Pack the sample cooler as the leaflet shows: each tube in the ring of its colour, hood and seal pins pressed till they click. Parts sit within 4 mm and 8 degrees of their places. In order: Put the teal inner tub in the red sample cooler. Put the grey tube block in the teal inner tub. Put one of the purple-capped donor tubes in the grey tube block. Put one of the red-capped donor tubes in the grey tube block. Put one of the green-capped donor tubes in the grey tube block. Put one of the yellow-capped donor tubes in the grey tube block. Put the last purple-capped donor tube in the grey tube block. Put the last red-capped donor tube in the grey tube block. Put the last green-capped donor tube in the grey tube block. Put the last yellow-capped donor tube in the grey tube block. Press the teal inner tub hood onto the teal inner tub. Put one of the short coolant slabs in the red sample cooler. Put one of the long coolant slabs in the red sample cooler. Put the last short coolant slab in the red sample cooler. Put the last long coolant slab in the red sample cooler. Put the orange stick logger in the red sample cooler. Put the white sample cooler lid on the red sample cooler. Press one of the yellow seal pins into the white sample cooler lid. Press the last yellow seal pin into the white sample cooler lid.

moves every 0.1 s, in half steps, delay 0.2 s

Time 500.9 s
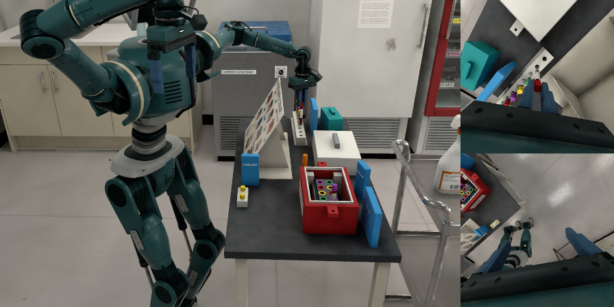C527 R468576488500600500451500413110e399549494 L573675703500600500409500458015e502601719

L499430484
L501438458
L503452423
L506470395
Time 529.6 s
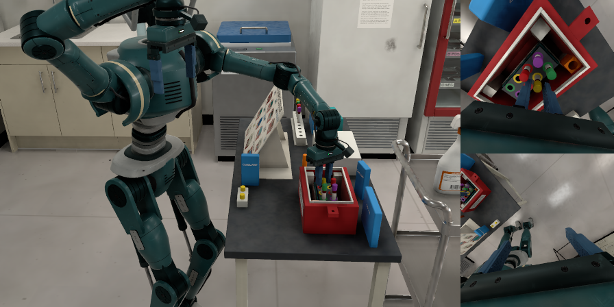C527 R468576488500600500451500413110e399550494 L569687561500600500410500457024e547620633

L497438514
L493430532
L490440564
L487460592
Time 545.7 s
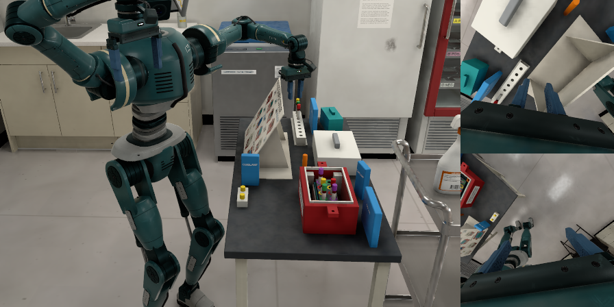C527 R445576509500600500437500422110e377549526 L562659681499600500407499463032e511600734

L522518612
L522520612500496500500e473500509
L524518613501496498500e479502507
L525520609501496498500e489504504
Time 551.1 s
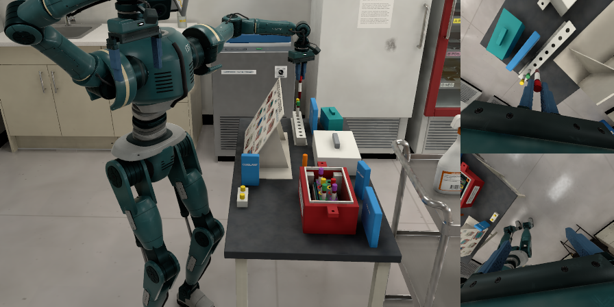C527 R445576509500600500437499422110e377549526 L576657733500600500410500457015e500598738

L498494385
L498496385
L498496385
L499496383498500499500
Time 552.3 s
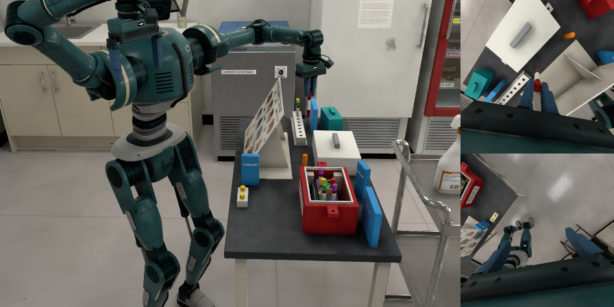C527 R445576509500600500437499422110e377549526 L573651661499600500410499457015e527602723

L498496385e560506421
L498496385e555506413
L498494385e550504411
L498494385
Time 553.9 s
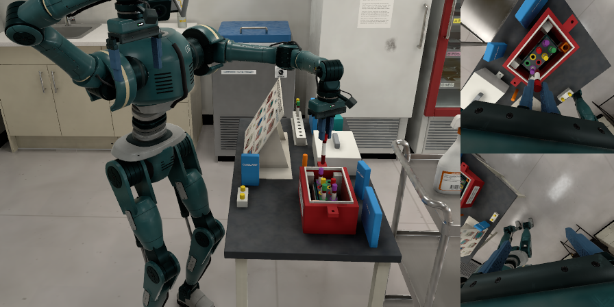C527 R445576509500600500437500422110e377550526 L570653570500600500410500457015e550606643

L500504500
hold
hold
hold
L499514502
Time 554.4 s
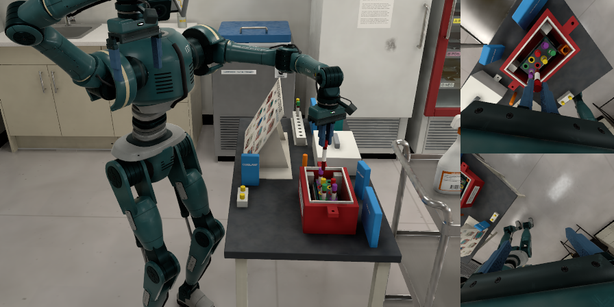C527 R445576509500600500437500422110e377550526 L570657569500600500410500457015e549608642

L497532501502500501500
L497550501
L498556499
L502550501
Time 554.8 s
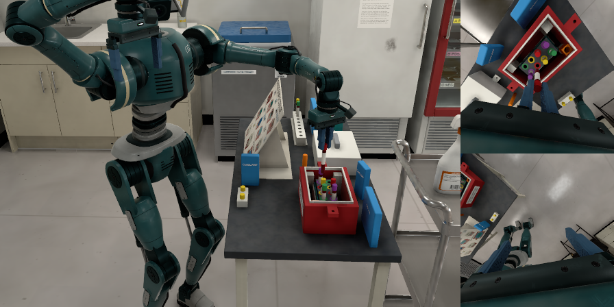C527 R445576509500600500437500422110e377550526 L570661569500600500410500457015e549609642

L500538500
L500520500
hold
hold
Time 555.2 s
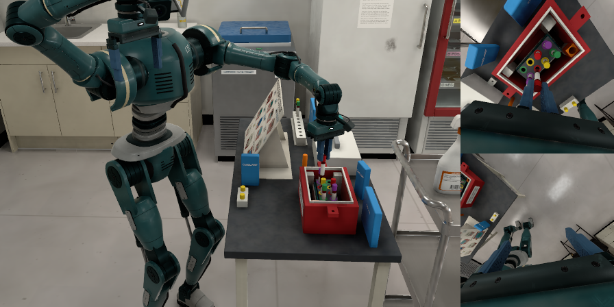C527 R445576509500600500437500422110e377550526 L570671569499600500410500457015e549614641

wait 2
L500508500
L500518500
L500530500
L501534498
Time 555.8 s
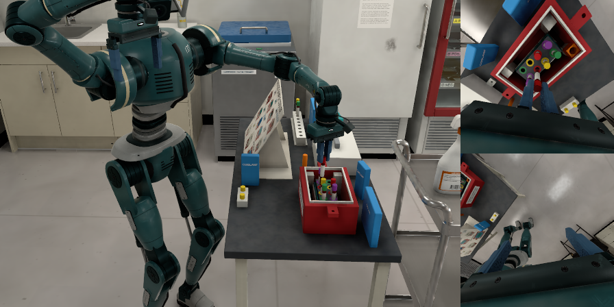C527 R445576509500600500437500422110e377550526 L570672569500600500410500457015e549614642

L500546500
L500552500
L500548500
L499536497
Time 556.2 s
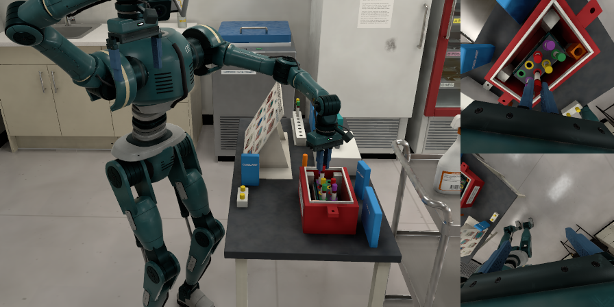C527 R445576509500600500437500422110e377550526 L570680569499600501410500457015e548617641

L501520498
hold
L500500500
hold
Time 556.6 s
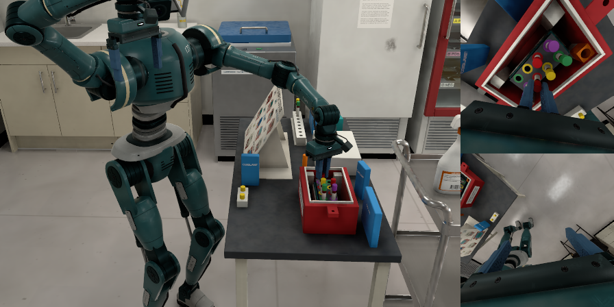C527 R445576509500600500437500422110e377550526 L570687569499600500410500457015e547621640

hold
L500500500500500500510
L500500500500500500509
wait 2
L500496500
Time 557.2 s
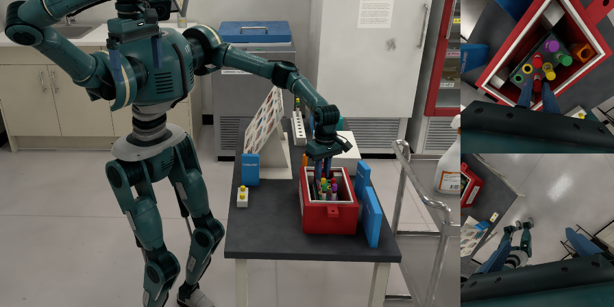C527 R445576509500600500437500422110e377550526 L570687569500600500410500457024e547621640

L500478500
L497456501500500500508
L487438509
L471428521
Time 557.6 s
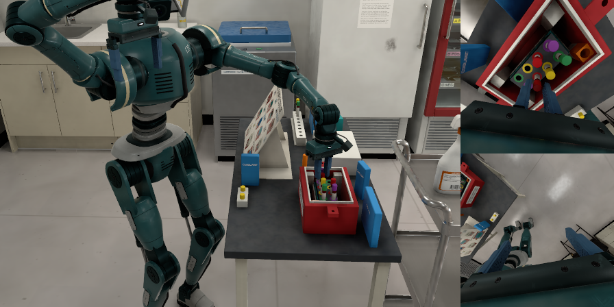C527 R445576509500600500437500422110e377550526 L570685569500600500410500457024e547620640

L454430546
L443438568500500500500
L448444586
L458444593
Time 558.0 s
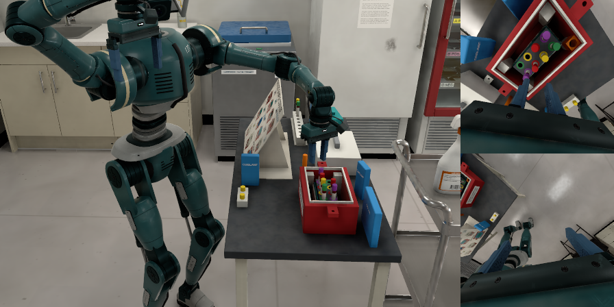C527 R445576509500600500437500422110e377550526 L565671574500600500410500457032e550615648

L468444598
L476444600
L484444602
L489444602
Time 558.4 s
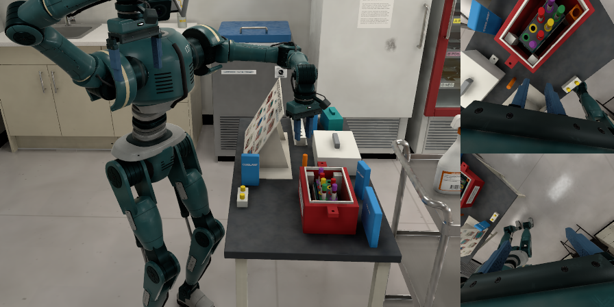C527 R445576509500600500437500422110e377550526 L556659592500600500410500457032e553611668

L494452605
L498462606
L502478611
L504492616
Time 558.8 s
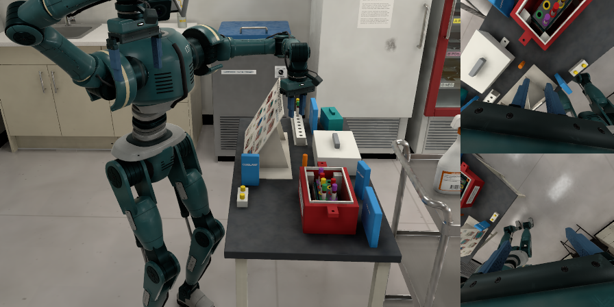C527 R445576509500600500437500422110e377550526 L553648614500600500410500457032e550606688

L508500618
L508500616
L510500617
L513500616
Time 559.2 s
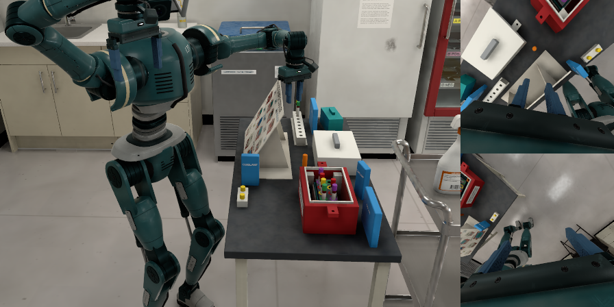C527 R445576509500600500437500422110e377550526 L554645637500600500410500457032e539604710

L516500615
L517504616
L518514615e420490552
L519528613e426492541
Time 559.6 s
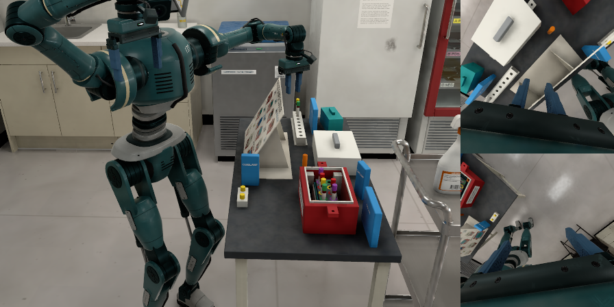C527 R445576509500600500437500422110e377550526 L557645661500600500410499457032e522601727

L521536609e435496532
L521540609
L522538607
L522538607
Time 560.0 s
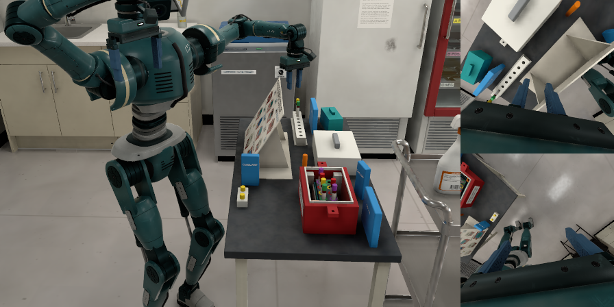C527 R445576509500600500437500422110e377549526 L561650685499600500410499457032e506599736

L522538607
L522540607e481504506
L525540607
L525542605
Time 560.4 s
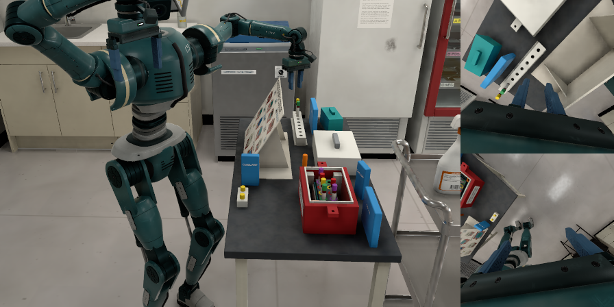C527 R445576509500600500437500422110e377549526 L566658707499600499410499457032e498597739

L524550599
L522560594
L523568588
L521572582e539522489
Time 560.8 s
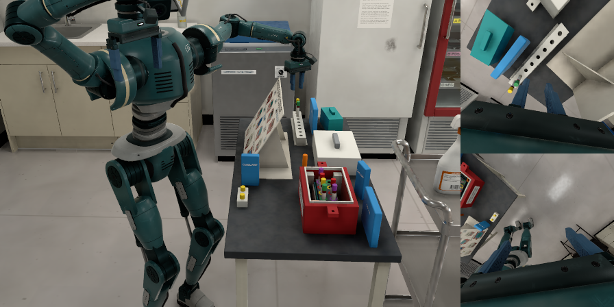C527 R445576509500600500437500422110e377549526 L572668729500600499410499457032e498598739

L519576561
L511574535
L507562513
L503548504
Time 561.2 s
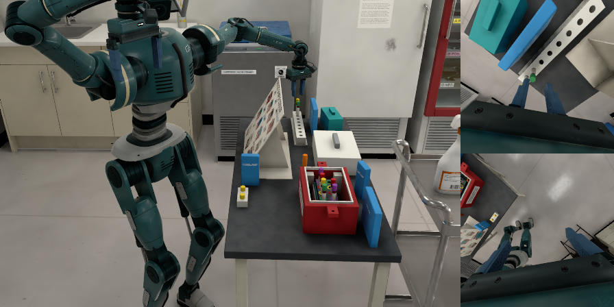C527 R445576509500600500437500422110e377550526 L576683746500600500410499457032e505602737

L500526500
L501510498
hold
hold
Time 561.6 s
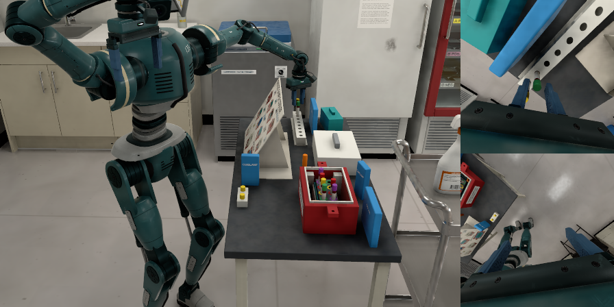C527 R445576509500600500437500422110e377550526 L576693748500600500410500457032e510603734

hold
L500500500500500500493
hold
hold
L500500500500500500493
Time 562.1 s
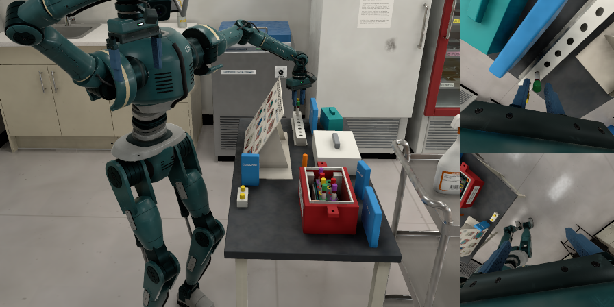C527 R445576509500600500437500422110e377550526 L577693748500600500410500457026e511603734

hold
L500500500500500500493
hold
hold
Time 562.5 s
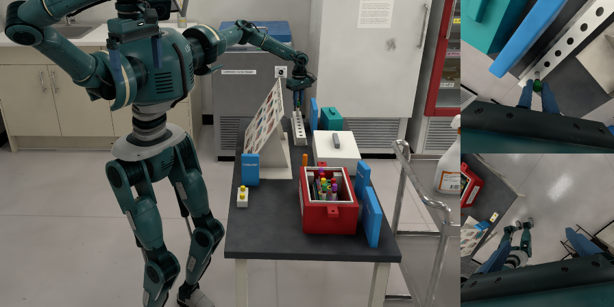C527 R445576509500600500437500422110e377550526 L577693748500600500410500457015e511603734

L500490500500500500494
L500470500
L499452502
L497440501
L498434499e476498512
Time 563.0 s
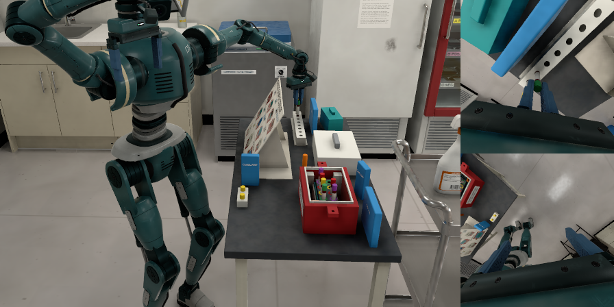C527 R445576509500600500437500422110e377550526 L577690748500600500410500457015e509603735

L500430500
L500430500
L500432500
L500432496
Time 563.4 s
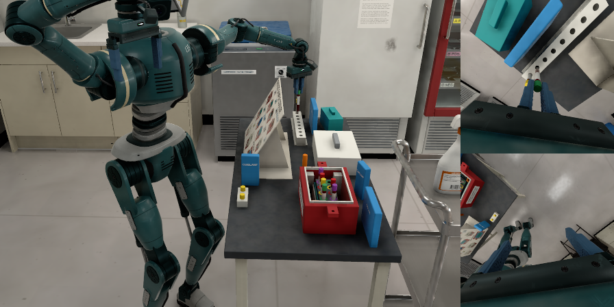C527 R445576509500600500437499422110e377549526 L577677748500600500410500457015e504602737

L501432489
L500438469
L501448436e495496502
L502462407e497502501
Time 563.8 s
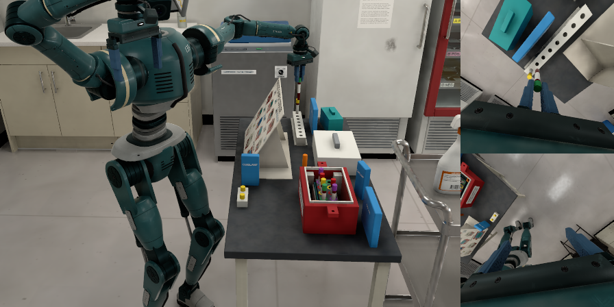C527 R445576509500600500437499422110e377549526 L577662747500600500410500457015e502599738

L505480393e508504497
L505494388
L503500387
L503498387
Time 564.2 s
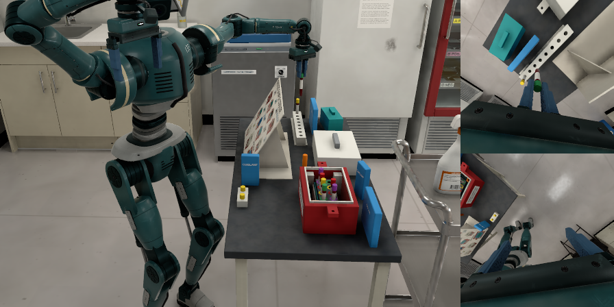C527 R445576509500600500437499422110e377549526 L577654730500600500410500457015e501598738

L503496387
L502498389
L502498389
L503498387
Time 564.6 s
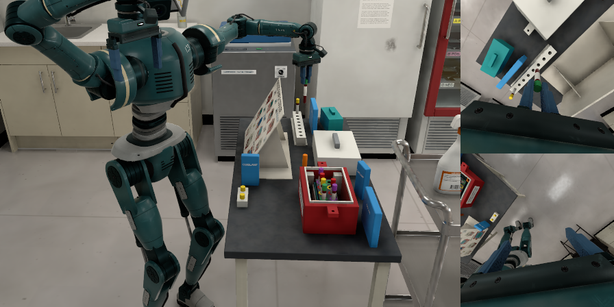C527 R445576509500600500437500422110e377549526 L577654706500600500410500457015e507598736

L503496387
L503498387
L503498387
L503498387
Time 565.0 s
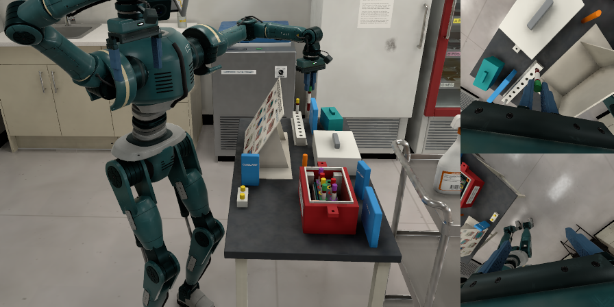C527 R445576509500600500437499422110e377549526 L577653683500600500410500457015e518600730

L502496389
L502498389
L503498387498500499500e559508431
L503498387e556504425
